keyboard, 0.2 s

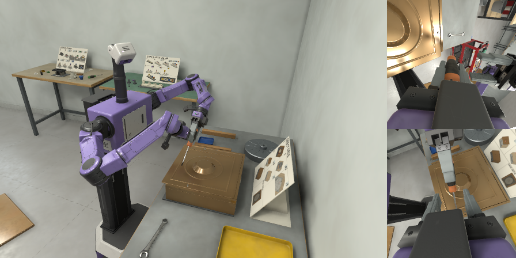R -19 596 1022, 31 71 63, 90 0 -44, 55. L 15 628 1090, -32 70 -64, -32 -71 -63, 30. Base. Camera 941, 2 47 88, 100 -3 0

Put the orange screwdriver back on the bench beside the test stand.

R> d1 f1 w1 L> x30
